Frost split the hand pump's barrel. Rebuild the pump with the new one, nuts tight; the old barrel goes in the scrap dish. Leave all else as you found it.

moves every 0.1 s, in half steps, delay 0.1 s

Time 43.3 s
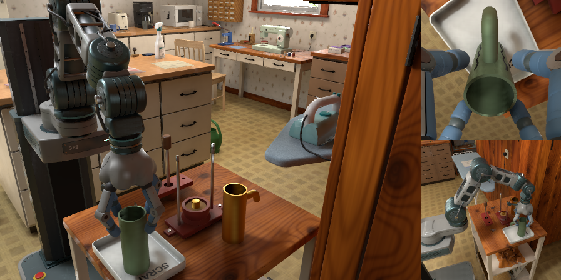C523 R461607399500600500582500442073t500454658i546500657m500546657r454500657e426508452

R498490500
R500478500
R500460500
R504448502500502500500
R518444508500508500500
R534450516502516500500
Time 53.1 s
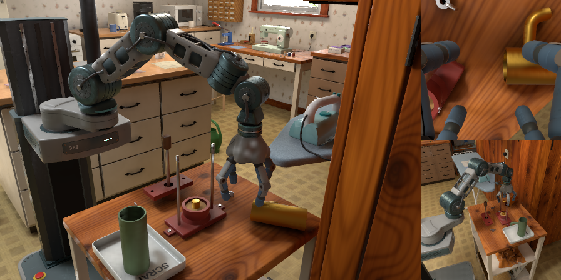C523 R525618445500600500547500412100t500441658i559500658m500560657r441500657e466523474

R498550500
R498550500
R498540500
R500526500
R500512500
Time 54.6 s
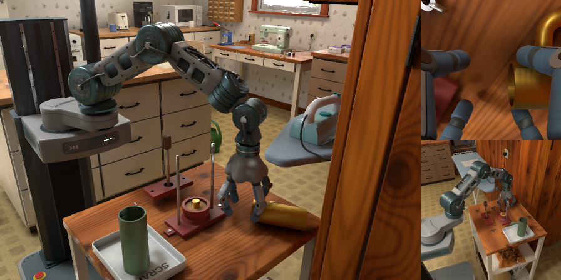C523 R525631446500600500546500411076t500456658i552500658m500551658r455500657e469529473

Rt500506498i485500497m500485497r510500497
Rt500510496i478500495m500478495r516500495
Rt500510496i477500494m500477494r516500495
Rt500506498i478500495r511500497
Rr505500499
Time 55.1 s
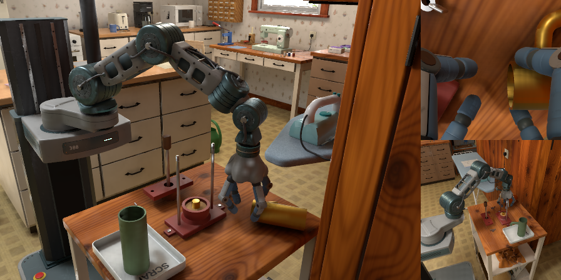C523 R525631446500600500546500411062t500467654i549500657m500548657r471500653e469529473

Rt500490504i492500500m500494500r485500505
Ri491500500m500492500r484500505
Ri489500500m500491500
Ri487500499m500489499
Ri485500499m500487499
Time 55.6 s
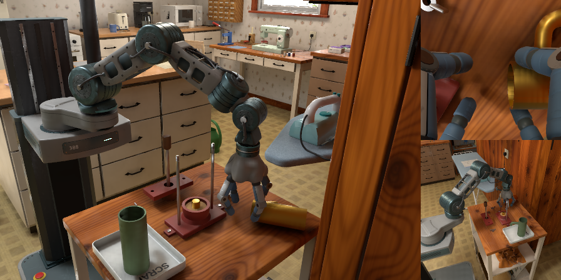C523 R525631446500600500546500411072t500459657i550500659m500549658r459500657e469529473

Ri484500497m500486498
Ri483500497m500484498
Rt500506500i491500498m500492498r505500500
Rt500512500i495500498m500496498r511500500
Ri496500498m500497498r511500500
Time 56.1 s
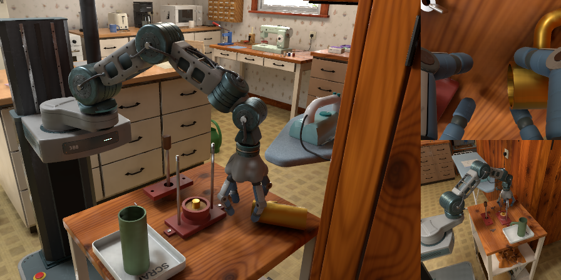C523 R525631446500600500546500411069t500461657i549500659m500550659r460500657e469529473

Rt500499499i492500498m500492498r501500499
Rt500499498i485500497m500485497r503500498
Rt500503497i478500495m500477495r509500495
Rt500508496i474500493m500474493r514500494
hold
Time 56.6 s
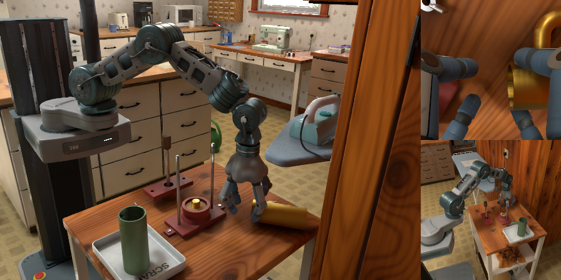C523 R525631446500600500547500411061t500469655i548500658m500549658r472500654e469529473

Rt500503499r505500498
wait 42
R502494500
R504486502500504500500
R510480510500510500500
R512478516500514498500
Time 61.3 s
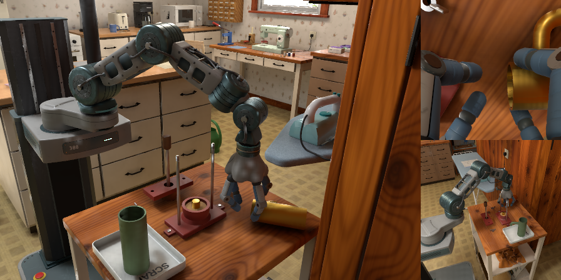C523 R525630446499600500546500411057t500473653i548500658m500549658r479500651e469529473

R508486514500510498500
hold
hold
hold
R504494506500506498500
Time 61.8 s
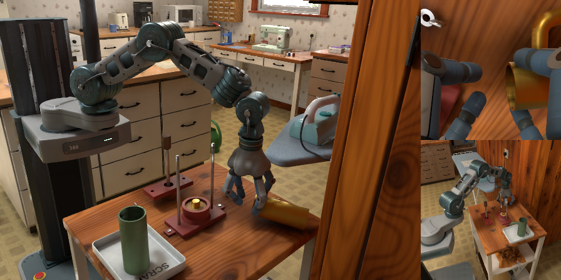C523 R526628448500600500540500408056t500473653i548500658m500549658r479500651e470528475

R508490514500512498500
R510488522500516500500
R510488526500520500500
R512486534500526498500
R510482544500530498500
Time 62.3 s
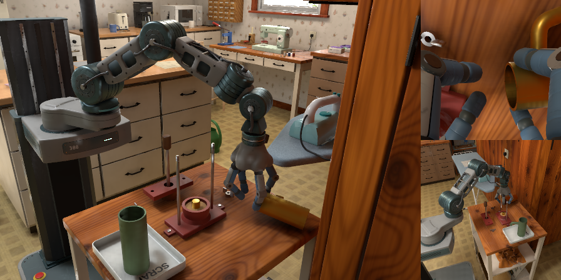C523 R529626453499600500527500404057t500473653i548500658m500549658r479500651e471527478

R506482550500534498500
R502482552500534498500
R494480554500534498500
R486478554500530498500
R474480550500522500500
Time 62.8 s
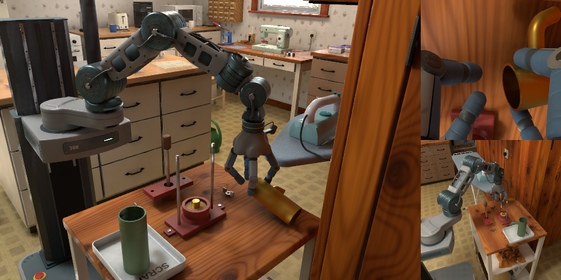C523 R529622466500600500497500400056t500473653i548500658m500549658r479500651e470522486

R462480542500514500500
R454480534500508500500
R450480530
R450480528
R454480526
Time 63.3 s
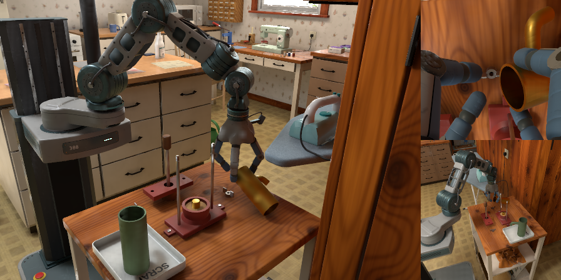C523 R519618476499600500487500401057t500473653i548500658m500549658r479500651e463512493

R460480520
R470480512
R486478500
R500476490
R514474478
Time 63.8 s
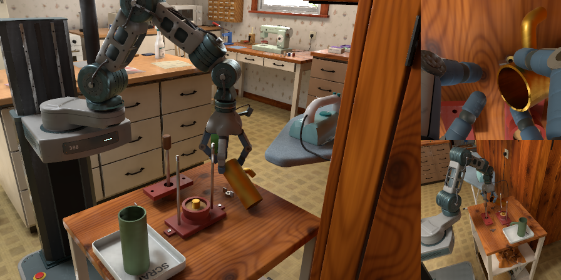C523 R512613479499600501488500401057t500473653i548500658m500549658r479500651e456506496

R522474470
R528476464
R530478460
R528484460m500475494
R528488462
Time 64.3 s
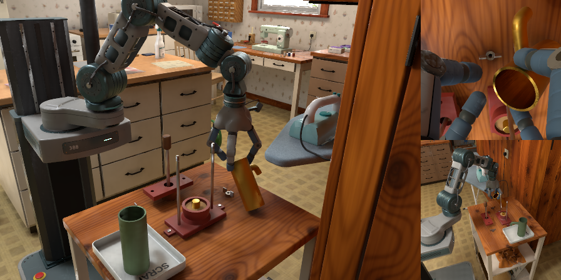C523 R518607471499600501488500401056t500473653i548500658m500549657r479500651e458508492

R526494466
R524498468
R522500472
R518502474
R516504478
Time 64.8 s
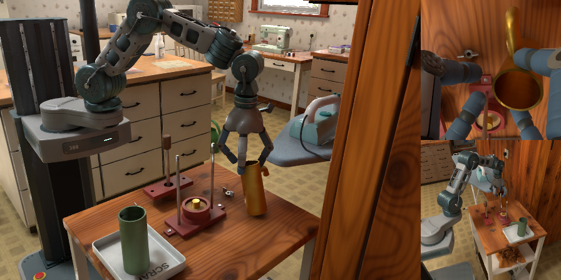C523 R524606463500600500487500401056t500473653i548500658m500549658r479500651e462513487

R512506482
R510508486
R508508488
R504508492
R502508496
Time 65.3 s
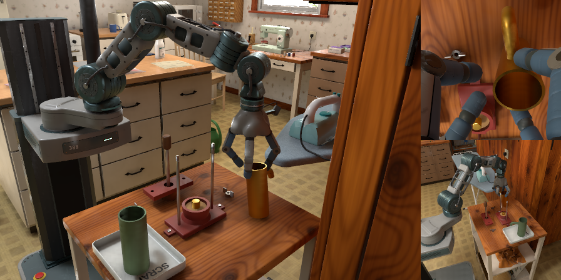C523 R528606458500600500488500401056t500473653i548500658m500549658r479500651e465516485

hold
hold
hold
hold
hold
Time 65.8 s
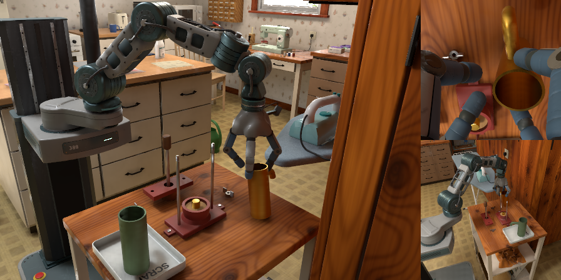C523 R528606458501600500488500401056t500473653i548500658m500549658r479500651e465517484

R496508500
hold
hold
hold
hold
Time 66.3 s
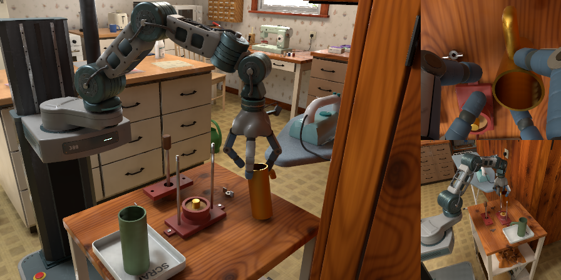C523 R528606458501600500488500401056t500473653i548500658m500549658r479500651e465517484

hold
hold
hold
hold
hold
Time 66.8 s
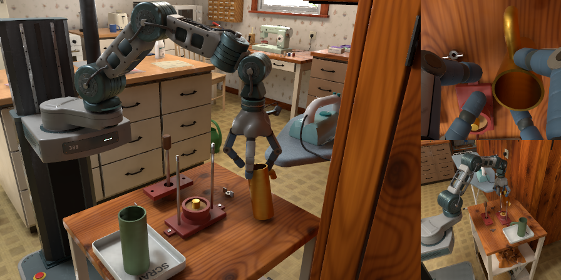C523 R528606458501600500488500401056t500473653i548500658m500549658r479500651e465517484

hold
hold
hold
hold
hold
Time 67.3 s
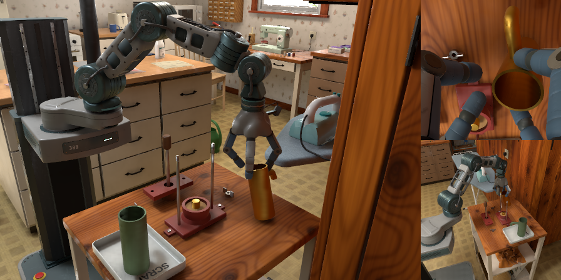C523 R528606458501600500488500401056t500473653i548500658m500549658r479500651e465517484

hold
hold
hold
hold
hold
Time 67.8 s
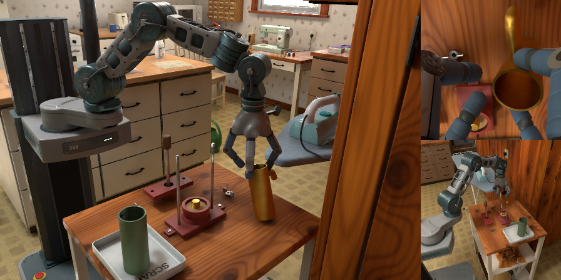C523 R528606458501600500488500401056t500473653i548500658m500549658r479500651e465517484

hold
hold
hold
hold
hold
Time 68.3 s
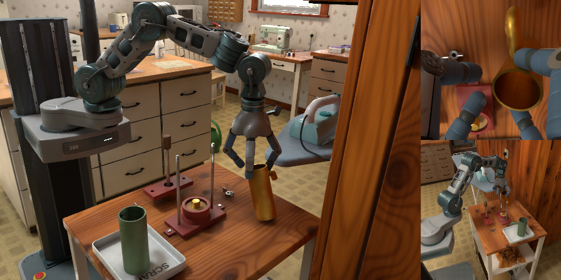C523 R528606458501600500488500401056t500473653i548500658m500549658r479500651e465517484

hold
hold
R496500502
R494494504
R488490510
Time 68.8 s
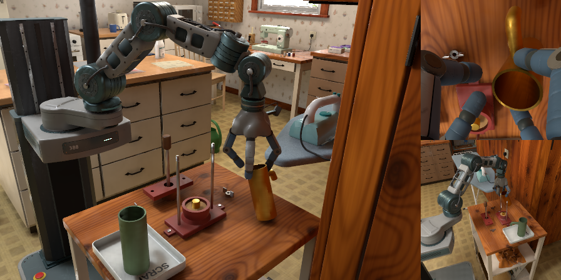C523 R528606458500600500488500401057t500473653i548500658m500549658r479500651e465517484

R482488518
R476488524
R476492526
R480498520
R486504516
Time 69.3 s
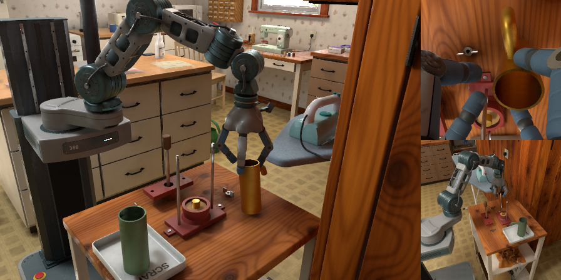C523 R523605463499600501487500401056t500473653i548500658m500549658r479500651e461513487

R490506510
R494508504
R500508498
R504508494500500500500
R508506488
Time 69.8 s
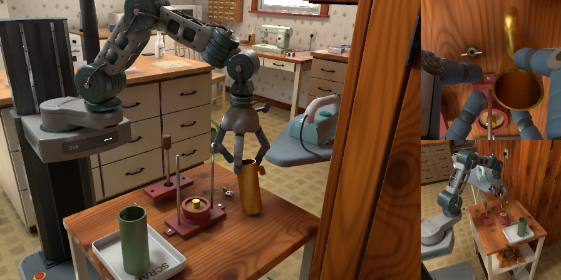C523 R522606464500600500487500401056t500473653i548500658m500549658r479500651e460511488

R512506480
R516506476
R516506474
R516508476
R514508476
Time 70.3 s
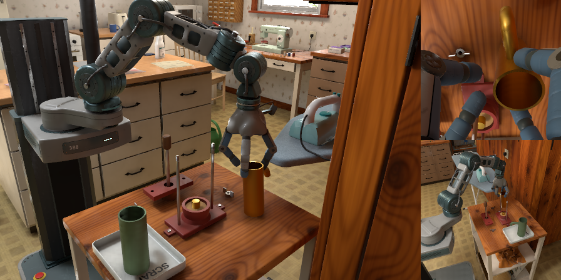C523 R526606459500600500488500401056t500473653i548500658m500549658r479500651e463514486

R512508480
R508506486
R502506492
hold
hold
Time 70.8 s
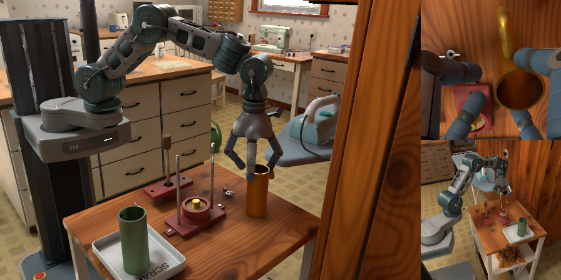C523 R529607456500600500488500401056t500473653i548500658m500548658r479500651e466518483

hold
R500500500500500500500
hold
hold
hold
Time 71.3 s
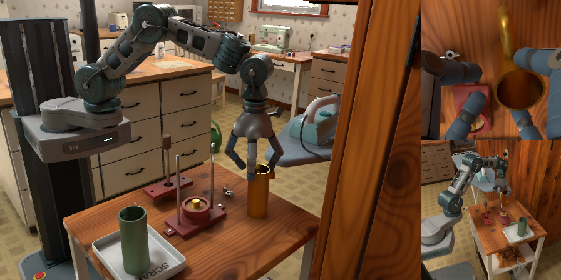C523 R529606456501600500488500401056t500473653i548500658m500548658r479500651e466518483

hold
R500500500500500500500
hold
hold
hold
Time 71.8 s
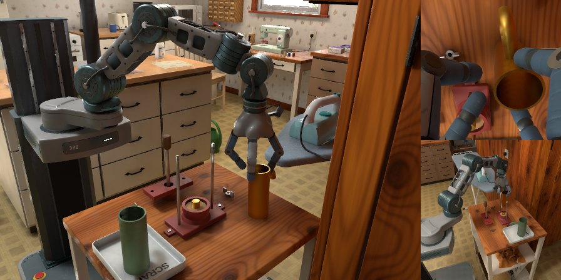C523 R529606456501600500488500401056t500473653i548500658m500548658r479500651e466518483

Rt500499501i476500494m500477494r498500501
Rt500489503i487500497m500487497r487500504
Rt500476504i501500499m500501499r472500506
Rt500473503i508500500m500508500r467500505
Rt500480501i508500500m500509500
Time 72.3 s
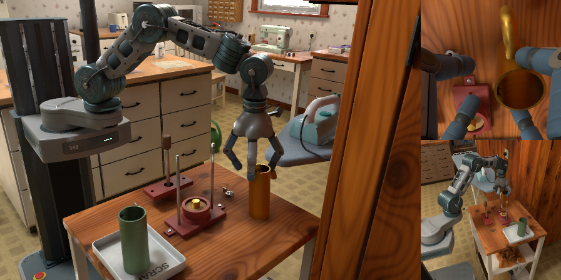C523 R529606456501600500488500401074t500457657i551500658m500550657r462500656e466518483

Ri507500500m500508500
Rt500497500m500504500
Ri501500500m500501500
R500498498i499500500m500499500
R496492496500502500500
R496482494
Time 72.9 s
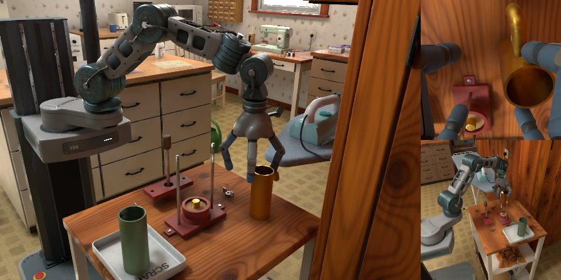C523 R529606456501600500488500401096t500443657i558500658m500558658r444500657e466518483

R500466492
R506454488t500505500i499500500m500491500r505500500
R514448482i500500499m500490500
R520454482t500505500i501500500m500495500r505500500
R522466482t500505500m500496500r505500500
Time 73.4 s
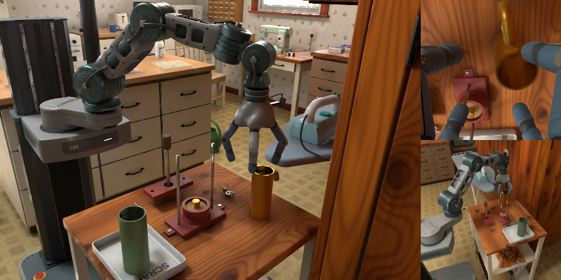C523 R530597454501600500487500401086t500447658i558500657m500551658r446500657e465518482

R516480486t500505500r505500500
R510490490t500501500i496500500m500497500r502500500
R504494496t500505499i488500499m500490498r508500499
R502498498t500502500i492500500m500499500r502500500
Rt500503500i497500500m500497500r504500500
